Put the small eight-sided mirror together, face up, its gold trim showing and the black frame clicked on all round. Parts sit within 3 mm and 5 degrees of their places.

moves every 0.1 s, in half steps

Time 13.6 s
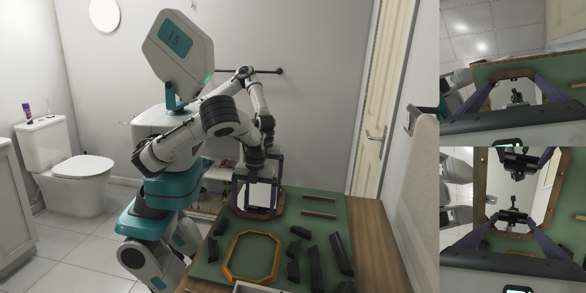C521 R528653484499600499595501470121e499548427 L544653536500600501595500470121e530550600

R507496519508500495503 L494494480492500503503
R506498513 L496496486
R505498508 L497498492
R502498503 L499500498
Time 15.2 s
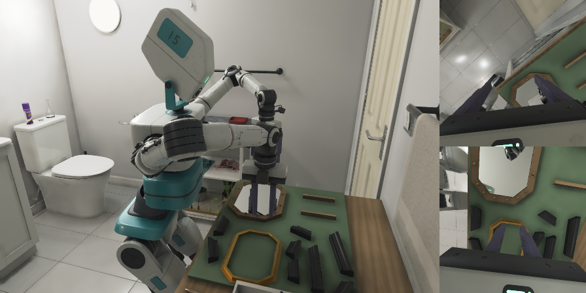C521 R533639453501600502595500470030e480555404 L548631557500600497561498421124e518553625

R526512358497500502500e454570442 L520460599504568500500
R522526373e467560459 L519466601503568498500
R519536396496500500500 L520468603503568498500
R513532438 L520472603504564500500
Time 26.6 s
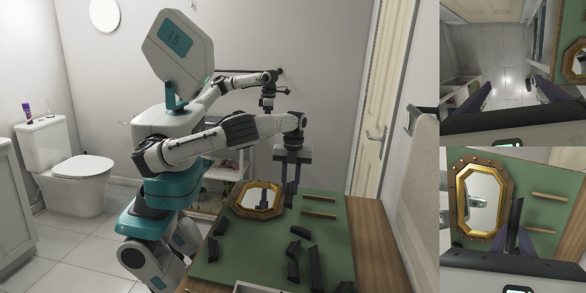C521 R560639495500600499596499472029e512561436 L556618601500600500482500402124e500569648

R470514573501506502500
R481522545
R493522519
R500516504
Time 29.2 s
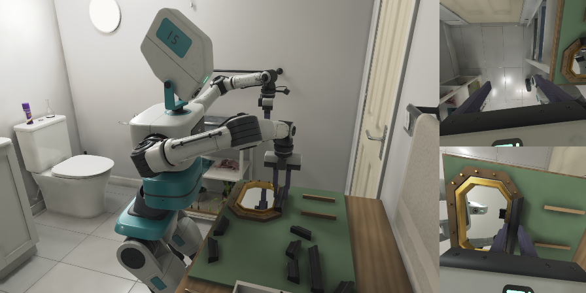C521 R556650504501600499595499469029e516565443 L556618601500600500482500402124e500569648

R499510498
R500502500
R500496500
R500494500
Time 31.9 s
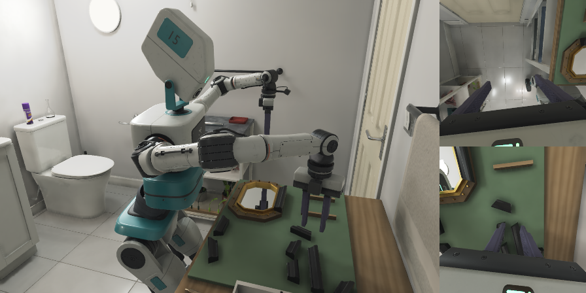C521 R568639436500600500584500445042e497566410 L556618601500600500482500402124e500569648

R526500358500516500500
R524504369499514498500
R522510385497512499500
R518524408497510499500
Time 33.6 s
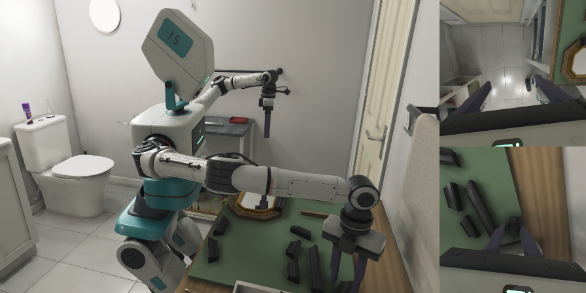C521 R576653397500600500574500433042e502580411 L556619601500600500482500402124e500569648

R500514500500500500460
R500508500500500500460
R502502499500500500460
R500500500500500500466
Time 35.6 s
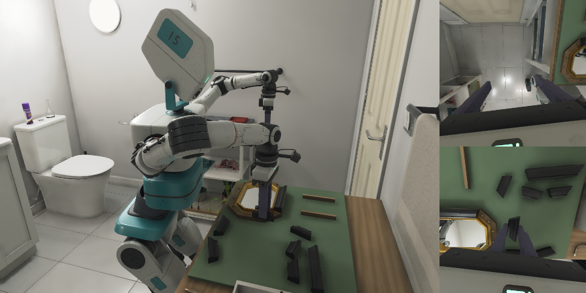C521 R532639461501600499452500412029e483553407 L556618601500600500482500402124e500569648

R421500618504570502500e523446563
R430502606504562502500
R441504590503554501500
R456514565503538501500
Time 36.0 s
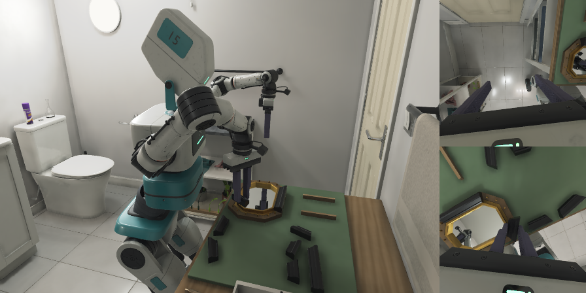C521 R516639484501600499417500445029e487541422 L556618601500600500482500402124e500569648

R473524543501524502500
R488526522
R497520507
R501510502503500501500
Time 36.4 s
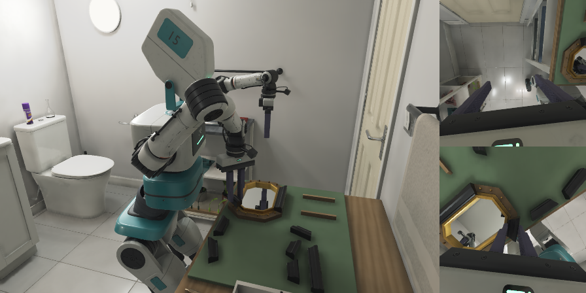C521 R512644490500600499411500454029e491539428 L556619601500600500482500402124e500569648

hold
hold
hold
hold
R501506502
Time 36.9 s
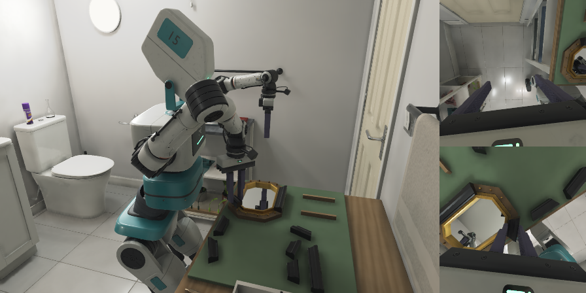C521 R512644490500600500411500454029e491540428 L556618601500600500482500402124e500569648

R503514501499500498500
R503516501
R503514501
R503510501
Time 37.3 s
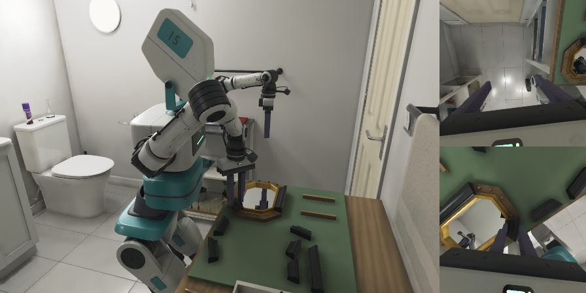C521 R513647490500600500411500454029e493540429 L556618601500600500482500402124e500569648

R501506502
R501504502
R500506500
R502508499
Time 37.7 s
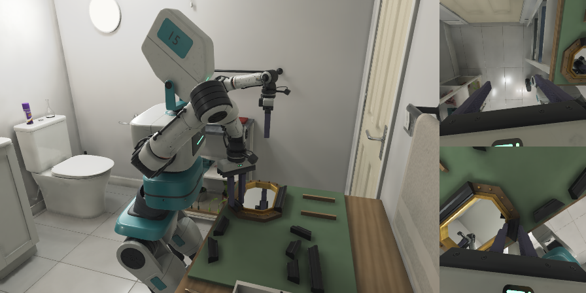C521 R513649490501600500411500454029e494541430 L556618601500600500482500402124e500569648

R500512500
R500518500
R500522500
R500528500
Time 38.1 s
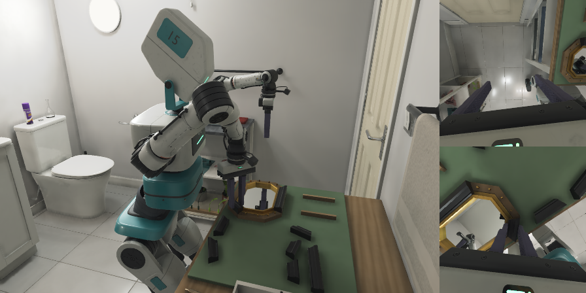C521 R513651490501600500411500454029e495541430 L556618601500600500482500402124e500569648

R500536500
hold
hold
R500520500
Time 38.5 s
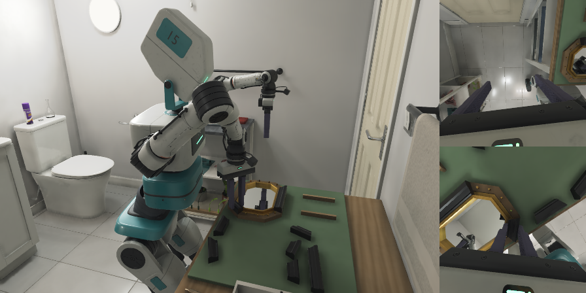C521 R513651490501600499411501454029e495541431 L556618601500600500482500402124e500569648

R500508500
R500500500
R501494502
R501492502
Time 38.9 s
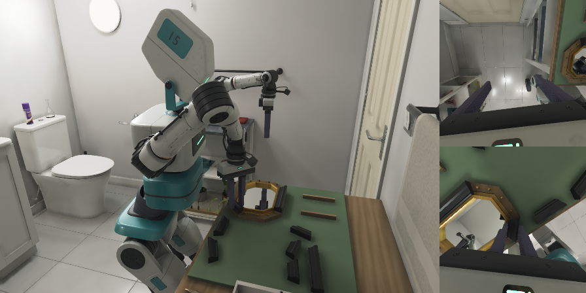C521 R513651490501600499411501454029e495541431 L556619601500600500482500402124e500569648

hold
hold
hold
R500500500
R500504500500500500510
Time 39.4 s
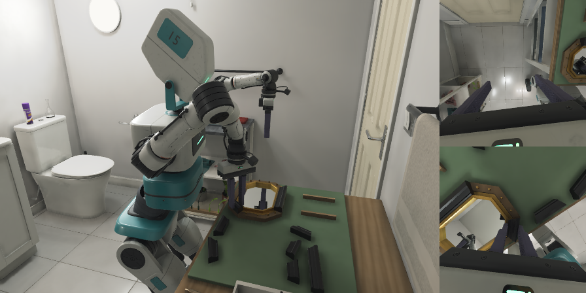C521 R513651490501600499411500454029e495541431 L556618601500600500482500402124e500569648

hold
hold
R500500500
hold
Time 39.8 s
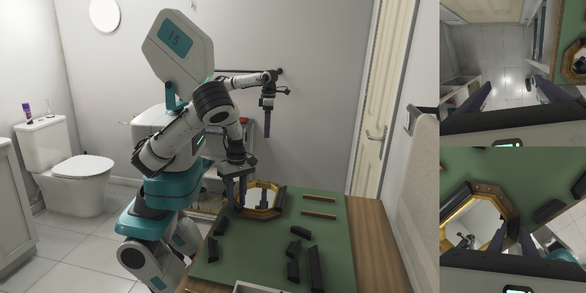C521 R513651490501600500411501454039e495541431 L556618601500600500482500402124e500569648

hold
R498498501
R498486501
R500470496500502500503
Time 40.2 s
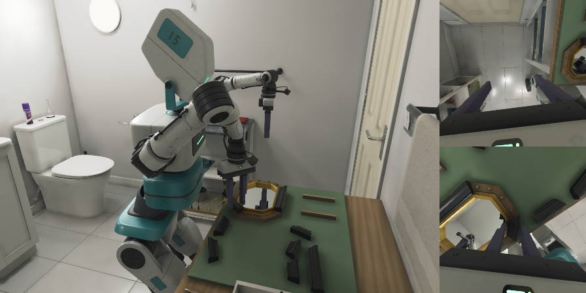C521 R513649490500600499411500454039e495541430 L556618601500600500482500402124e500569648

R495458470500508500500
R489454438500514500500
R485462405500522500500
R484474380500526500500e407548383
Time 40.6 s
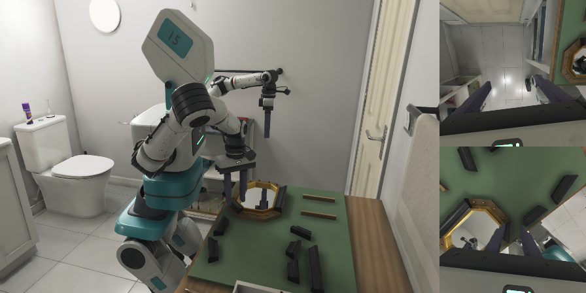C521 R511640477501600500407501464042e481541416 L556618601500600499482499402124e500569648

R484486370501528502500e409596371
R488498368499532503500e411628381
R481506368498532501500e401630411
R473512375496530500500e397622437
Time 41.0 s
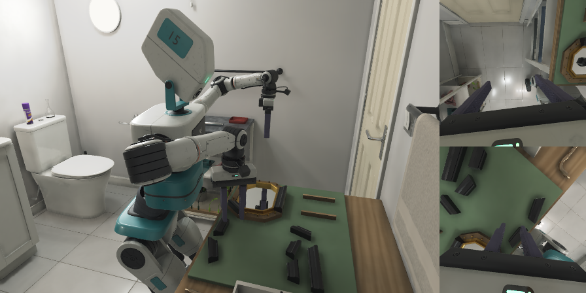C521 R508639449500600502401500486042e459566390 L556619601500600499482499402124e500569648

R477520396496524500500
R486528421497518502500
R494526457497510502500
R499518484
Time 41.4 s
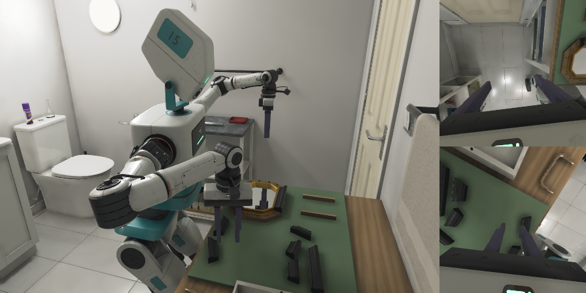C521 R504644432500600501400500500042e444583386 L556618601500600500482500402124e500569648

R502508496
hold
hold
B499500501
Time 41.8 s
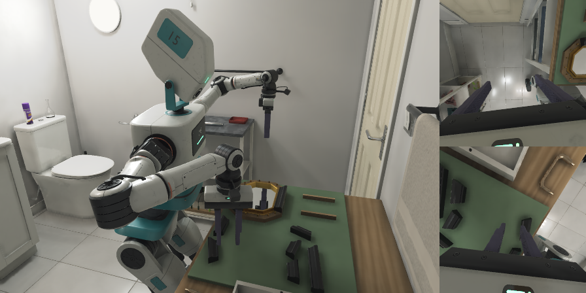C521 R504645431500600500400500500042e445583386 L556618601500600500482500402124e500569648

B490500504
B476500510
R496498500 B465500514
B463499514
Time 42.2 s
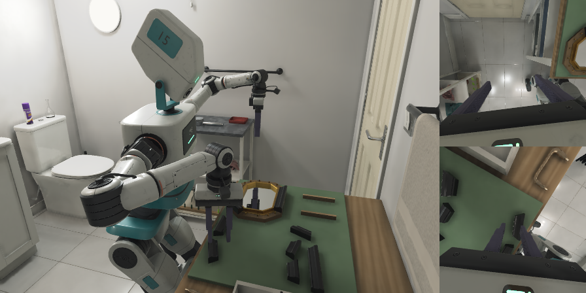C521 R496645435500600500400500497042e440583387 L542618606500600500485500401124e488569651

B473499511
B489500505
hold
R504502500500500500500
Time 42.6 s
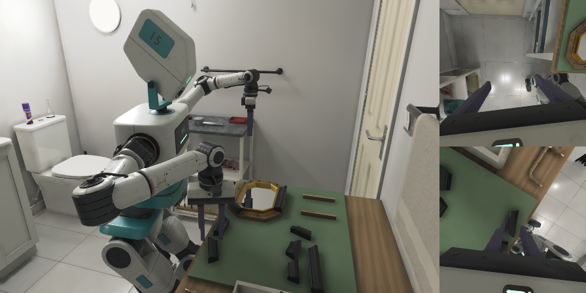C521 R492645437500600500400500495042e435583388 L537619609500600500487500401124e478569653

hold
hold
hold
R500502500
R500514500
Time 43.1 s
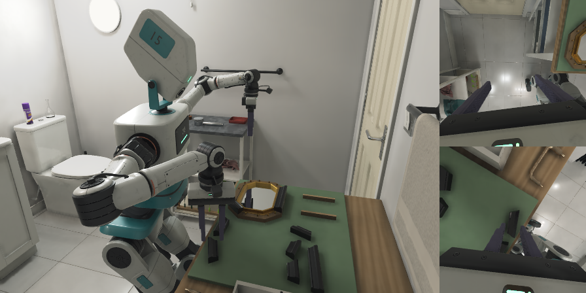C521 R492645437500600500400500495042e435583388 L537618608500600500487500401124e479569653

R500528500
R502534499
R502536499
R500528500
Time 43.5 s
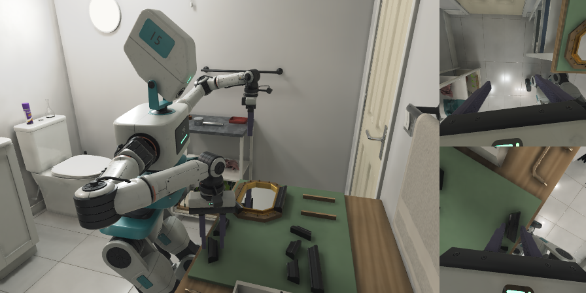C521 R493653436500600500400500495042e435585388 L537618608500600500487500401124e479569653

R500518500500500500460
R500508500500500500460
R500502500500500500460
hold
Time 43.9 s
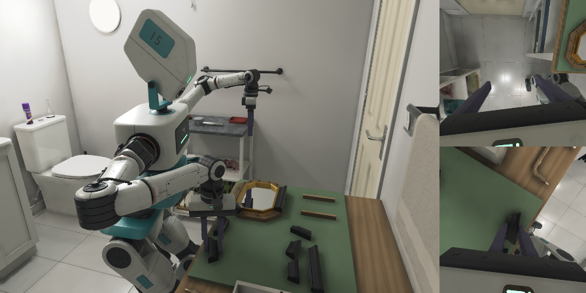C521 R493654436500600500400500495029e435585388 L537618608500600500487500401124e479569653

R500500500500500500469
hold
R500498500
R500482500
R502464503500498500500
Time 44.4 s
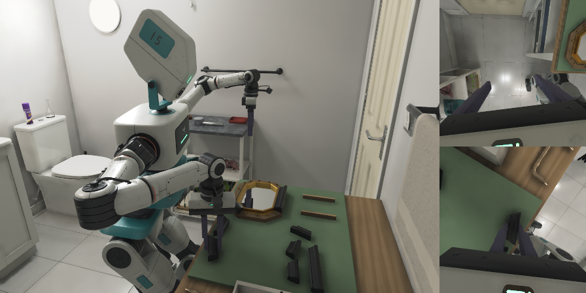C521 R493652436500600500400500495029e435585388 L537618608500600500487500401124e479569653

R511452514500490500500e524482504
R525446532500476500500
R548450562500450500500
R571458590500426500500
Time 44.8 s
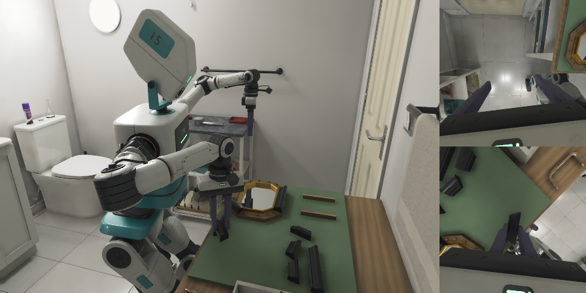C521 R501641447500600500406500467029e446576390 L537618608500600500487500401124e479569653

R580476604500416500500
R583494609502414499500e623448571
R583504606503414498500e614466579
R580508601503418498500
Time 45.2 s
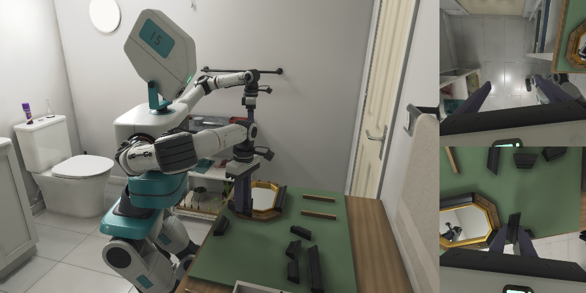C521 R519639470499600499446499416029e475564406 L537618608500600500487500401124e479569653

R561516578502438499500
R541524550501460497500
R521522522502480496500
R506518506502494499500
